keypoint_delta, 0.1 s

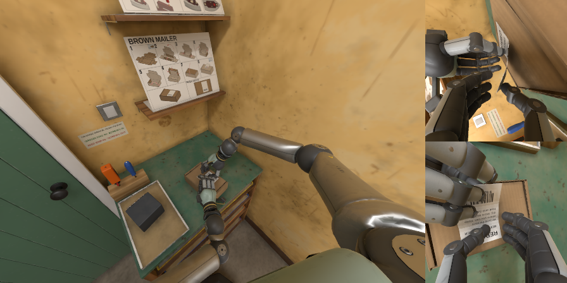R -26 663 492, -45 89 2, -62 -33 72, 21, tips 0 -20 144, 23 19 146, 0 19 146, -23 19 146. L -53 638 423, -26 13 96, -45 86 -24, 16, tips 0 18 145, 23 -15 146, 0 -16 146, -23 -16 147. Base. Head -16 41. Camera 1592, 0 66 75, 100 0 0

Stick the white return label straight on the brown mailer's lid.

R502509498512506487490496512t500483504i500500500m500500500r500501500 L499501500501496502497504500t500500500i500500500m500500500r500501500 B500500500
